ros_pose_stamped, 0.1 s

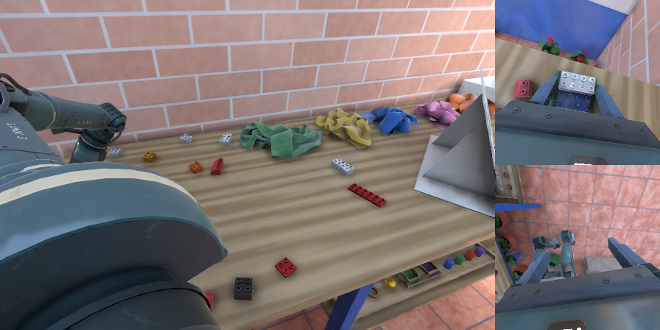R 330 -301 278, 0 0 -100, 0 -100 0, 110. L -6 777 47, -69 16 -71, 23 97 -1, 71. Base. Head 54 34. Camera 81 72 445, 49 67 -57, 81 -59 0
right_pose: {position: {x: 0.3299, y: -0.3010, z: 0.2779}, orientation: {x: -1.000, y: 0.000, z: 0.000, w: 0.000}}
right_gripper: {position: 0.1100}
left_pose: {position: {x: -0.0060, y: 0.7774, z: 0.0470}, orientation: {x: -0.109, y: -0.918, z: -0.042, w: 0.380}}
left_gripper: {position: 0.0712}
base: {forward: 0.0000, left: 0.0000, turn_left: 0.000}
head: {pan: 0.940, tilt: 0.601}

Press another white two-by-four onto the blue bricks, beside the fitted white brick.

right_pose: {position: {x: 0.3298, y: -0.3012, z: 0.2778}, orientation: {x: -1.000, y: 0.001, z: 0.000, w: 0.000}}
left_pose: {position: {x: -0.0060, y: 0.7774, z: 0.0500}, orientation: {x: -0.109, y: -0.918, z: -0.042, w: 0.380}}
left_gripper: {position: 0.0772}
base: {forward: -0.0001, left: 0.0001, turn_left: 0.000}
